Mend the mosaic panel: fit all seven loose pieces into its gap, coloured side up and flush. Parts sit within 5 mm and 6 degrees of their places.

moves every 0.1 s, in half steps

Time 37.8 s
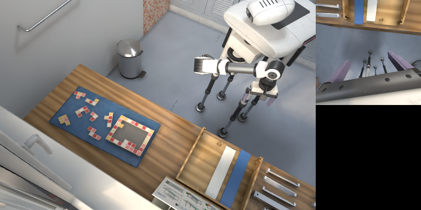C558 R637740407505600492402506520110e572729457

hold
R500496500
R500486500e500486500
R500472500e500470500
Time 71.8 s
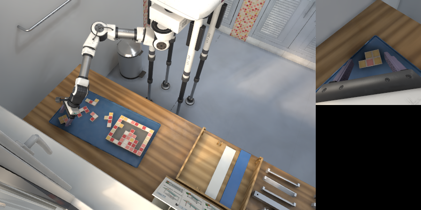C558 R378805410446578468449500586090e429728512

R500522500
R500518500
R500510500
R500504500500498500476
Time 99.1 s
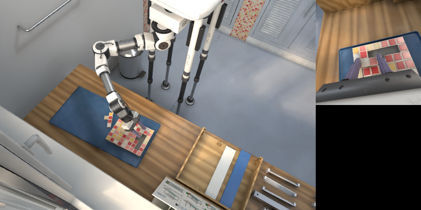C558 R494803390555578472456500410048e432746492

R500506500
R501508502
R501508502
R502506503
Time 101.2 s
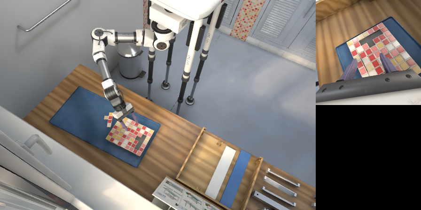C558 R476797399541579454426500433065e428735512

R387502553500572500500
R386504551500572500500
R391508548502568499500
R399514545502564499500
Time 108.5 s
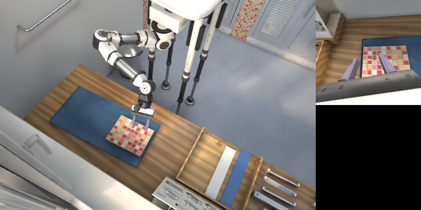C558 R491773383485577437403500523060e438717484

R503462505
hold
hold
hold
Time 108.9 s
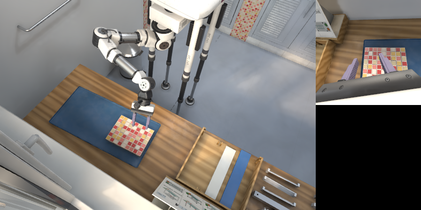C558 R491770383487577437402500521060e437715486

hold
hold
hold
hold
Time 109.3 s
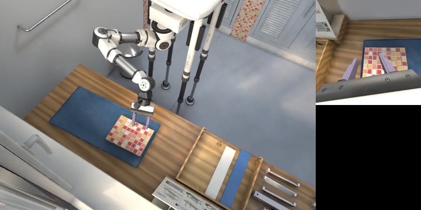C558 R491770383486577437402500521060e437715486

hold
hold
hold
hold
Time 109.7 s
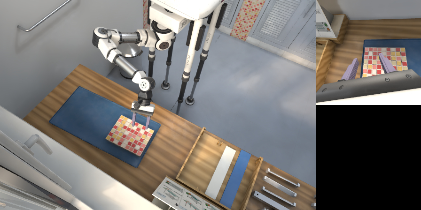C558 R491770383486577437402500521060e437715486

done
